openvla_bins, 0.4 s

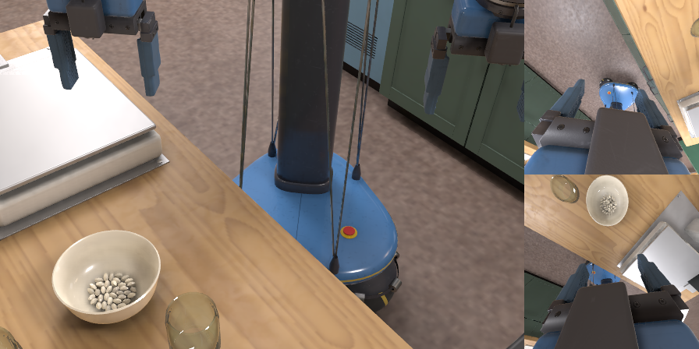R -181 -115 733, -1 75 66, -99 -9 8, 91. L 243 -81 692, -1 74 67, -99 -9 9, 94. Camera 1557, 1 -74 -67

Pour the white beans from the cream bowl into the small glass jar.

148 131 100 88 103 131 106 128 127 128 128 128 128 255
